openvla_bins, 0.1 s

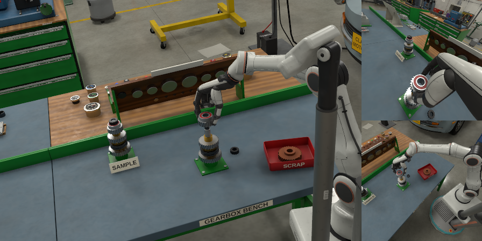R 104 -12 1907, -12 94 31, -70 -30 64, 39, tips 21 25 177, 21 107 178, 9 64 89, -14 60 80, -31 59 72. Base. Camera 1249, -12 -84 -53

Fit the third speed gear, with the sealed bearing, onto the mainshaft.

128 131 129 128 128 128 45 128 128 128 128 128 128 128 128 128 128 128 128 128 128 128 128 128 128
